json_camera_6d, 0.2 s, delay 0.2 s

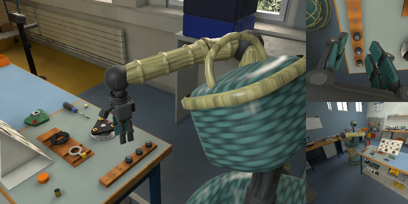R -109 119 1033, 4 85 53, -45 -46 77, 46. Base. Camera 805, -3 -85 -53
{"arm": {"position": [-0.109, 0.119, 1.033], "rotation": [-0.890, 0.268, -0.368, -0.454, -0.456, 0.766], "gripper": 0.046}, "base": [0.000, 0.000, 0.000]}

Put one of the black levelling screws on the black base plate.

{"arm": {"position": [-0.099, 0.162, 1.067], "rotation": [-0.660, 0.421, -0.622, -0.750, -0.331, 0.573], "gripper": 0.046}, "base": [0.000, 0.000, 0.000]}
